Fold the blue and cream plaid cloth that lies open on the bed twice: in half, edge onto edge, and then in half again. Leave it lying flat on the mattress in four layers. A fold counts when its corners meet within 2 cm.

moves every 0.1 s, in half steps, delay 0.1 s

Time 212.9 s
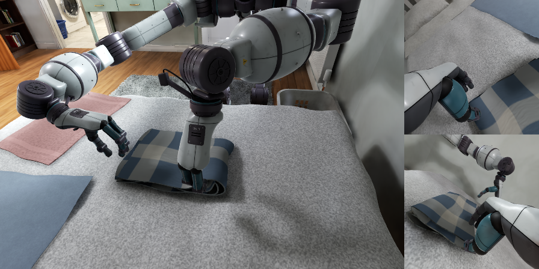C539 R433617380533594487591465478043t521525653i530588654m506589655e406580498 L497608352510592538525461589060t522482653i530402655m505402655e591545423

R522522509507494512500t500504500i500495500m500495500
R515526507507494512500t500505500i500495500m500495500
R511526505507494510500t500505500i500497500m500496500 L500500500
R504524502505496506500t500505500e506496491
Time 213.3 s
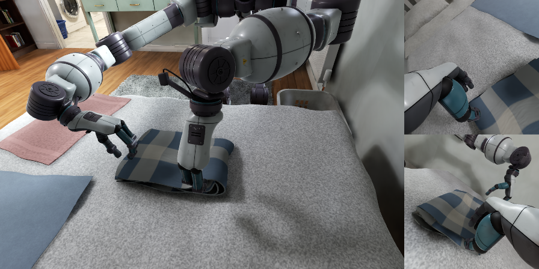C539 R437623382524597494595475481032t521530653i530582655m506583655e407580496 L497608352510592538525461589060t522482653i530402655m505402655e591545423

R503520500t500502500i500499500
R503516500t500507498i500495499m500497499
R503516500t500501500i501500500m500499500
R500514500t500501500i500501500
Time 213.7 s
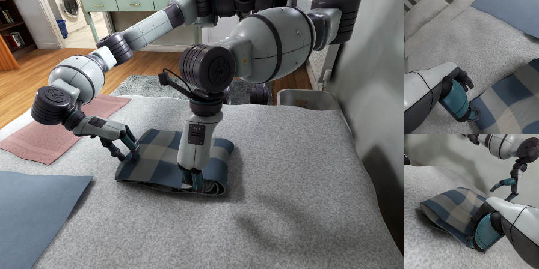C539 R437627383522597495596477482024t521536653i530579654m506580654e408581496 L497608352510592538525461589060t522482653i530402655m505402655e591545423

R500512500
R500510500m500501500
hold
R500504500
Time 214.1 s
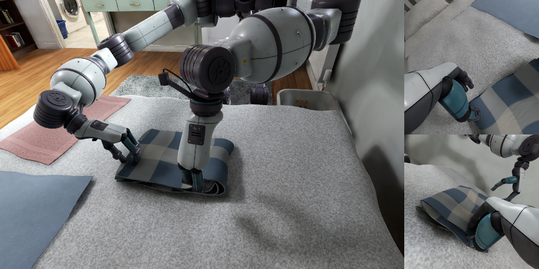C539 R437629383522597495596477482025t521535653i530580654m506581654e408582496 L497608352510592538525461589060t522482653i530402655m505402655e591545423

Rt500499500
Ri500501500
Ri500502501m500501501
hold
Rm500502501
hold
R497504500499500498500i500499500m500499500
R496504501499500496500t500505499i500495499m500497499
R496504501499500496500t501511497i500491497m500495498
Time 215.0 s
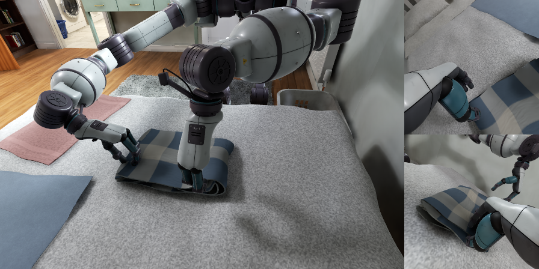C539 R437629383523597495595476482026t521535653i530581655m506581655e408582496 L497608352510592538525461589060t522482653i530402655m505402655e591545423

R493502500499500496500t502517496i500488497m500494498
R493502500500500493500i500490497m500495498
R491502502500500493500
R494502502499500496500t500505499i500496499m500495499
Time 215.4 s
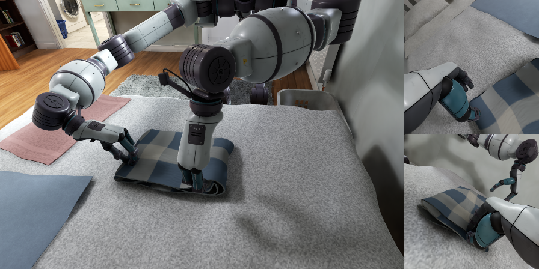C539 R436630383528596494594472482003t523550650i530570652m506577653e409583496 L497608352510592538525461589060t522482653i530402655m505402655e591545423

hold
Rt500503499i500497499
Rt500504499i500497499m500496499
Rt500502500i500498500m500497500
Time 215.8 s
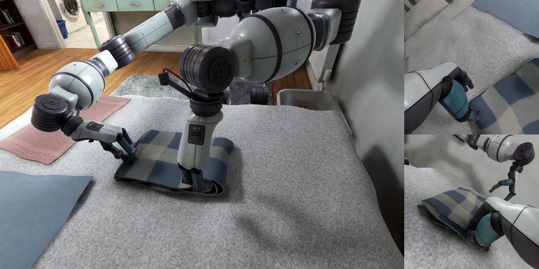C539 R436629383529595494594470482000t523553649i530567651m506573653e408583496 L497608352510592538525461589060t522482653i530402655m505402655e591545423

Rt499499501i500499501
Rt499498501i500500501
Rt499497501i500501501m500499500
Rt500496501i500502501
Rt500496501
R500498500t500494501i500505501m500501500
R500494500t499493502i500507502m500503501
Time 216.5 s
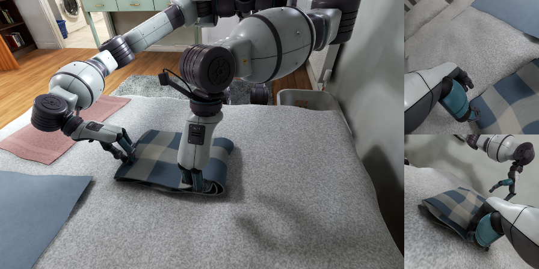C539 R436629383529595494594470482002t522548651i530568653m506573653e408583496 L497608352510592538525461589060t522482653i530402655m505402655e591545423

R499492498t499489502i500511502m500508501
R499490498t500494501i500507501m500504501
R498490501t500493500i500507500m500505500
R498490501t500499500i500501500m500501500
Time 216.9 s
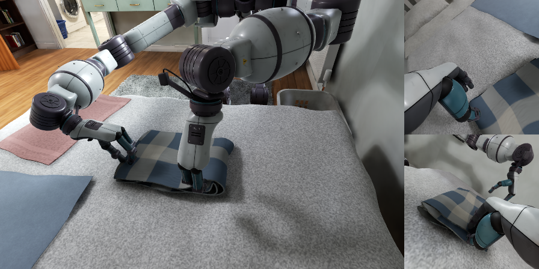C539 R435628383529596494594470482020t521538653i530578655m506579654e408583496 L497608352510592538525461589060t522482653i530402655m505402655e591545423

R496490501t500496500i500503500m500504500
R496486501499500498500m500502500
R492478503499500496500t500494500i500505500m500505500
R486470505498502494500t500498500i500502500m500502500e488488511
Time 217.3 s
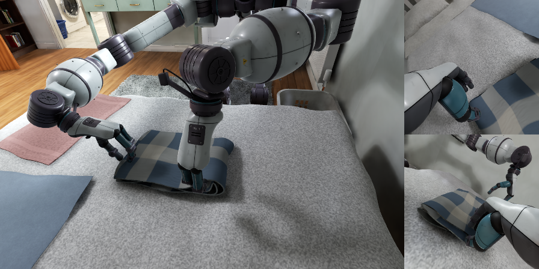C539 R434625383530595493594470482027t521535653i530581655m506582654e407582497 L497608352510592538525461589060t522482653i530402655m505402655e591545423

R477464509495506489500t500496500i500504500m500504500e481492524
R468464514493510483500t500498500i500502500m500502500e478500531
R463468517493508483500t500495500i500505500m500505500
R465474516496506488500t500498500i500502500m500502500
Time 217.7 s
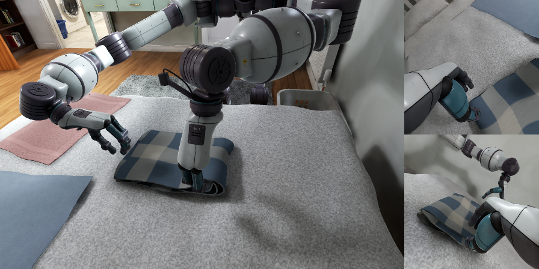C539 R429617385538592488589460479034t521531653i530585655m506586654e403581502 L497608352510592538525461589060t522482653i530402655m505402655e591545423

R471482514498504494500t500495500i500504500m500504500
R482488509498502497500t500494500i500506500m500506500
R491496504499500498500m500505500
hold
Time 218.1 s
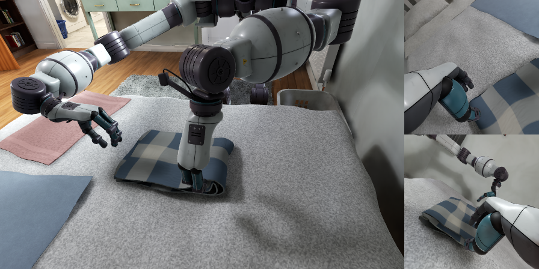C539 R424613388542590485587456478046t521525653i530591655m506591654e402581505 L497608352510592538525461589060t522482653i530402655m505402655e591545423

R500500500
hold
R499494498t501497500i500502500m500502500 L504494499t500502500i500498500m500498500
R494482492501502502500t501494500i500505500m500506500 L516480495t500505500i500494500m500494500
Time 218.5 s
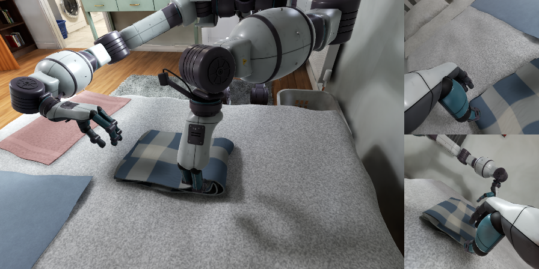C539 R424613388542590485587456478050t521523653i530594655m506593654e402581505 L497608352510592538525461589060t521483653i530402655m505402655e591544423

R488468487501506504500t500491500i500509500m500509500 L532464489498502501500t500509500i500491500m500491500
R484454482503512510500t500489500i500511500m500511500 L547450486494504502500t500511500i500489500m500489500
R481446477503518515500t500489500i500511500m500511500e488458504 L560446481492504503500t500512500i500489500m500489500
R480444473503524520500t500488500i500511500m500511500 L571448478490506503500t500512500i500489500m500489500
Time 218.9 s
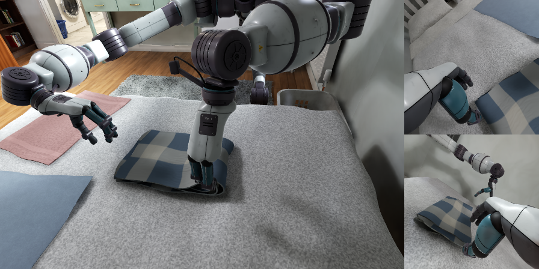C539 R420604384535592484588462470074t521511653i530605655m505605655e401575504 L506598348510593534527464589084t521494653i530390655m505390655e601540422

R476446471504526522500t500488500i500511500m500511500 L578456475490506503500t500511500i500489500m500489500e577478503
R476450468504526522500t500488500i500511500m500511500 L584462473490506503500t500511500i500489500m500489500e582480507
R475452469503522520500t500489500i500511500m500511500 L585468470491506504500t500511499m500489500e578486508
R477460472502518516500t500490500i500509500m500511500 L580476474492506503500t500509499i500495500m501490500
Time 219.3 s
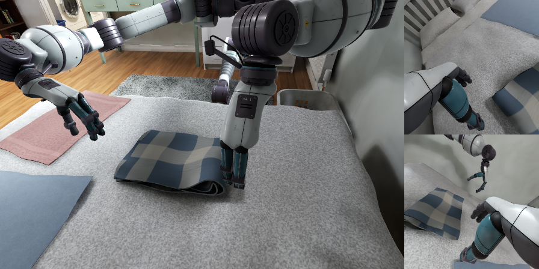C539 R414594377516597483585477453102t521497653i530620655m505619655e399565503 L524590342509596526532473591112t521509653i530376655m505376655e618536424

R478468474501512512500t500490499i500510499m500511500 L569482476i500494499
R481478477500508507500 L557488480498502501500
R484482482 L546492481m500499500
R488486487500502503500 L535494487
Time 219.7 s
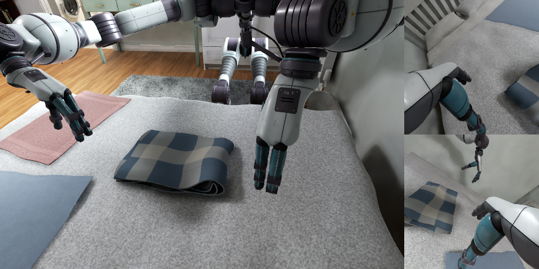C539 R410588372510598482583482447119t521487652i530628654m505629655e401561499 L536587338508597523534475591119t521514652i530372654m506370655e627537425

R493490490 L524498492499500498500
R498496497 L512500496e507492502
hold
hold
